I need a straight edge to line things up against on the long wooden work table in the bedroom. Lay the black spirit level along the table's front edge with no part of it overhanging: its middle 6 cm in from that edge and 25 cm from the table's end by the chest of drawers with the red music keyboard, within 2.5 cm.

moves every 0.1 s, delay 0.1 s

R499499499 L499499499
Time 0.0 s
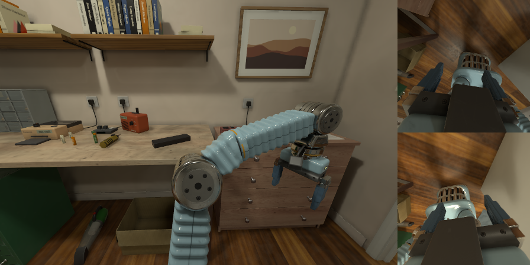C519 R624574241499600500552501415094e566541192 L571574327500600500552500415094e499544308

R499496500 L499496499
R499489500e500491501 L500489500e501491500
R500480500e500482501 L500480500e501482500
R500473499e500476501 L499473499e501476500
R499471499e500477503 L499471499e502477500
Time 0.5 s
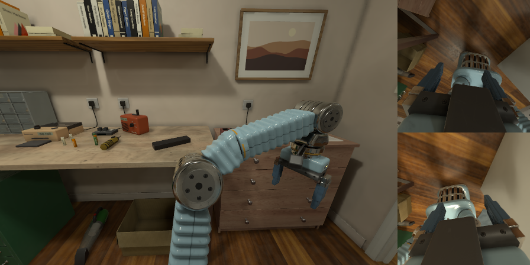C519 R624573241499600500553501415094e566542193 L571573327500600500552500415094e499544308

R499472499e500477502 L500472500e502477500
R499476499e500477501 L500476500e501477500
R500482500e500477498 L499482499e498477500
R499489500e500484498 L499489499e497484500
hold
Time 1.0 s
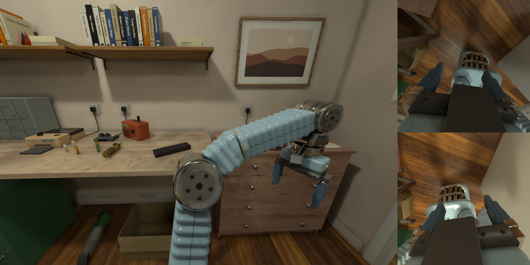C519 R624574241499600500553501415094e566542193 L571574327500600500552500415094e499544308

hold
hold
hold
L493498504501500499500
L485498510502500498500
L471498521503500496500
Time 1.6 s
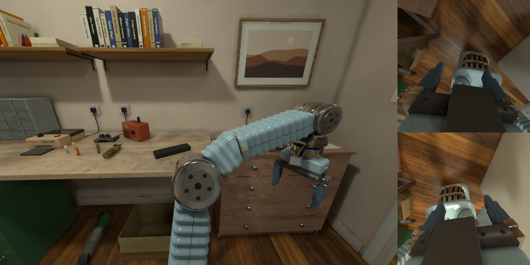C519 R624574241499600500553501415094e566541192 L570574328501600500552500415094e496544308

L461498530505501494500
L454498536506501493500
L453499536506501493500
L453499536506500494500
L453499536506500494500
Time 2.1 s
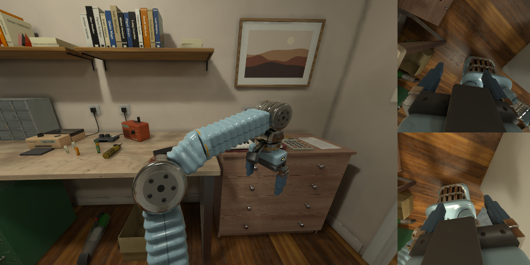C519 R624574241499600500553501415094e566541192 L550575344511599509551502414094e475545304

L453499536506500494500
L453499536506501494500
R500499499 L453499536507500493500
L454499535507500493500
L454500535506500494500
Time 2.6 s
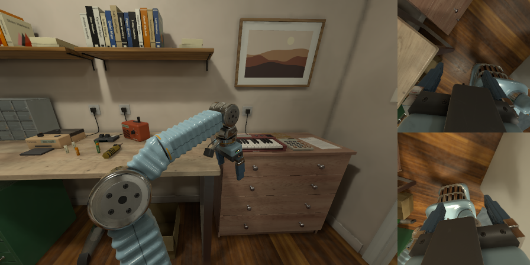C519 R624574241499600500553501415094e566541193 L527575362523596519551505414094e459549299

L454500536506501494500
L454500535506501494500
L453499535507500493500
L453500535507500493500e484510503
L453500536506500493500e485510507
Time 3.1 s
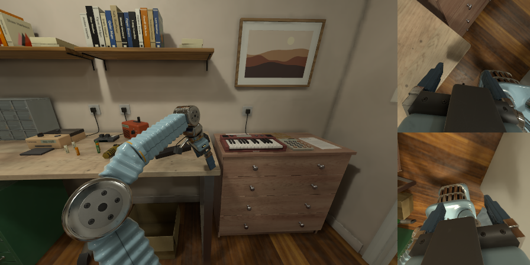C519 R624574241499600500553501415094e567542193 L504576380533590528551508414094e451553297

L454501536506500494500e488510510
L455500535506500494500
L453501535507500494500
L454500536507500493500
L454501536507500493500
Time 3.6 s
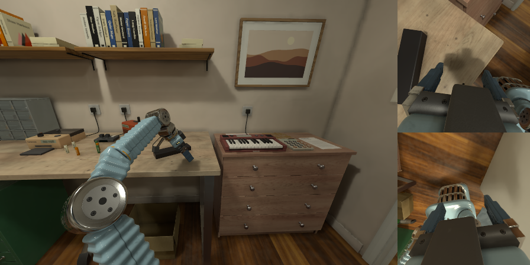C519 R624574241499600500553501415094e567541193 L481577398543583536551510415094e445558304

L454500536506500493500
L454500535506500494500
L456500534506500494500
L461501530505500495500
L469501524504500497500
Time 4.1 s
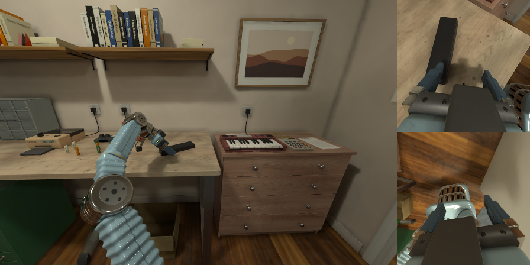C519 R624574241499600500553501415094e567541192 L458578415553573543552513415094e442571321

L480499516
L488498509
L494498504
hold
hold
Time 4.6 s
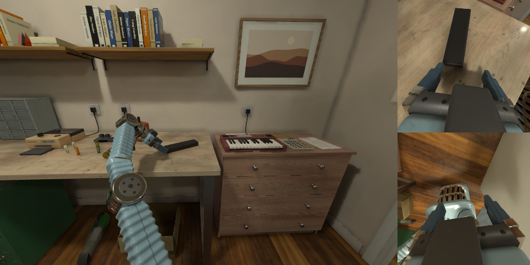C519 R624574241499600500553500415094e567541192 L450579422554571545552514416094e445576331

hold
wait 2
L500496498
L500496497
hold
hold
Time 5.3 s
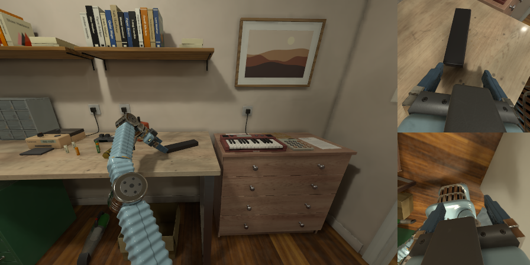C519 R624574241499600500553500415094e567541192 L450579421554571545552514416094e445576330

hold
L504499506501500499500
L509501514503501499500
L517504524507501498500
L522505530510502498500
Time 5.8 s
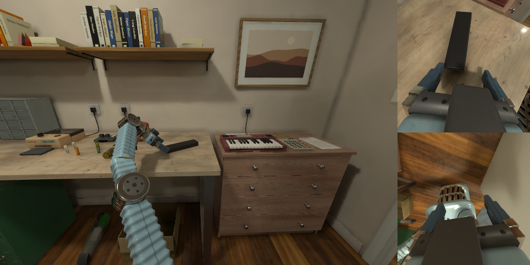C519 R624574241499600500553500415094e567541192 L454580427555568548551517416094e447578333

L526505531509501498500
L529506531507501498500
L531507528
L530507525
L524505518
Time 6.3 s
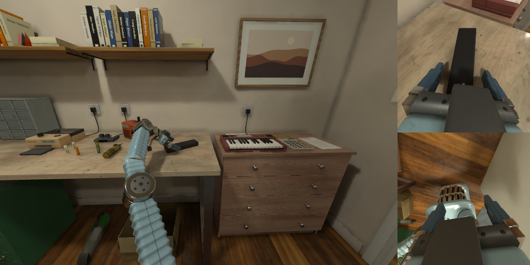C519 R624574241499600500553500415094e567541192 L468584441558562553550523417094e452582341

L516503511500499500492
L509500505
L506499503501500501491
L503499501
L502499500500500500460
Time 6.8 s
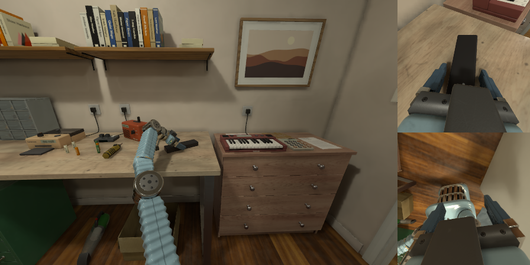C519 R624574241499600500553500415094e567541192 L473586445557563553551524417079e455583344

L501498499500500499460
L501498500500500500460
L501498500500500500490
L501498499500500500490
L500498498500500500490
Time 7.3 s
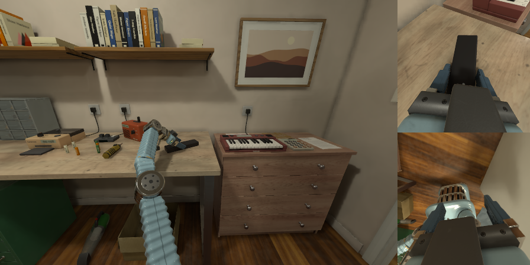C519 R624574241499600500553500415094e567541192 L473586446557563553551524417063e456583344

hold
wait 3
L499492494
L497485488
L494479471500503499500
L490479454500506499500
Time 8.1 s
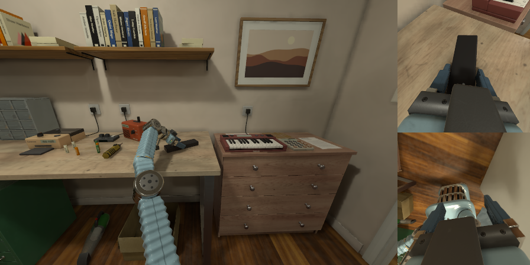C519 R624574241499600500553500415094e567541192 L473583443557563553551524417063e453581340

L487484441500512500500
L488491437500517500500
L488497436500521500500
L487500437500522499500
L488503442500522499500
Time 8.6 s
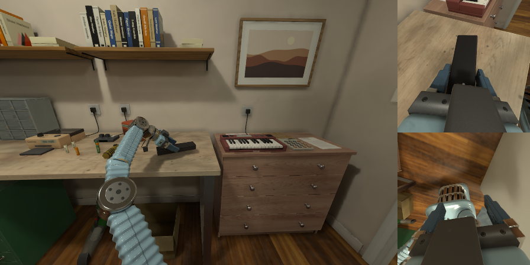C519 R624574241499600500553500415094e567541192 L467578415568563538529524407063e436576320

L490505450500520499500
L493506463500516500500
L495505476500511500500
L498502488
hold
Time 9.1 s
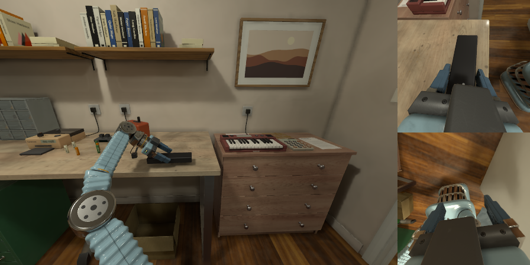C519 R624574241499600500553500415094e567541192 L464582397576563518504524403063e430580315

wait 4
L500498499
hold
hold
L500501499
L500504499
L500507499
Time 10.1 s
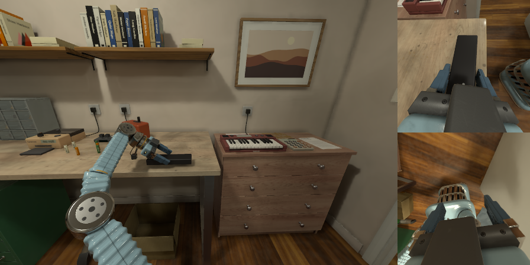C519 R624574241499600500553500415094e567541192 L464583396576562518503524403063e429580314

L500507499
L499505499
L499502499
L499500499
hold
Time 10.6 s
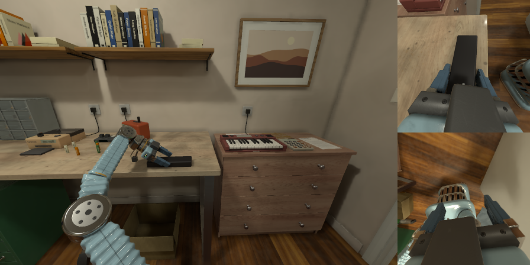C519 R624574241499600500553500415094e567541193 L464586397576562518503524403063e428581314

hold
L500500499500500500519
hold
hold
hold
L499495499500500499512
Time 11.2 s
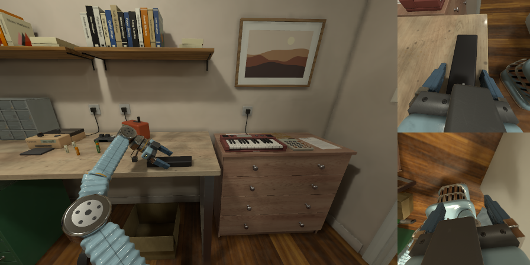C519 R624574241499600500553500415094e567541192 L464586397576563518503524403082e428581313

L497491499
L495483496
L492472491
L491465481
L492464470
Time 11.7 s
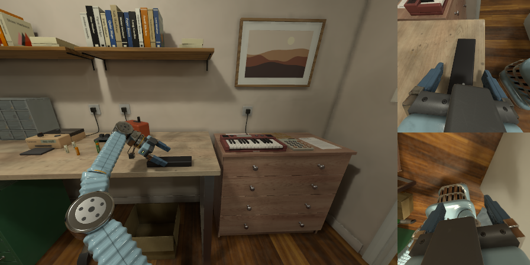C519 R624574241499600500553500415094e567541192 L461577393576562518503524403094e431578314

L494467460
L497473454
L499480458
L500487468
L501492481500501500500
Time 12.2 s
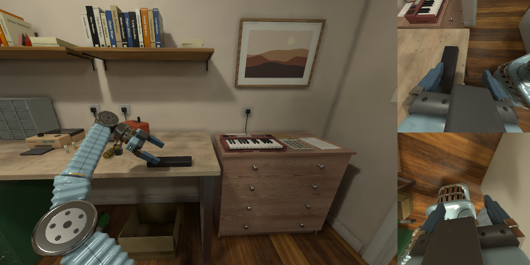C519 R624574241499600500553500415094e567542193 L460565375576562519504524403094e428573299

L501496491
hold
hold
hold
hold
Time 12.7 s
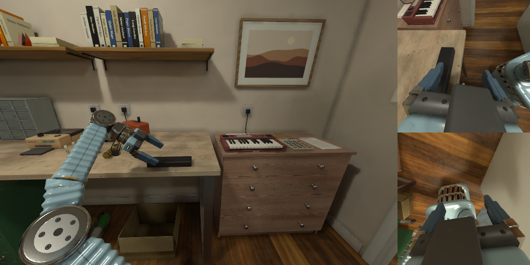C519 R624574241499600500553500415094e567541193 L460565373576562518503524403094e428573297

hold
hold
hold
hold
hold
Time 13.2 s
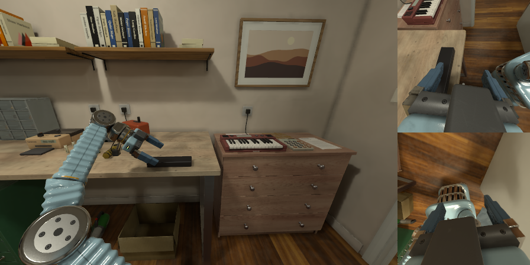C519 R624574241499600500553500415094e567541193 L460565373576562518503524403094e428573297

done
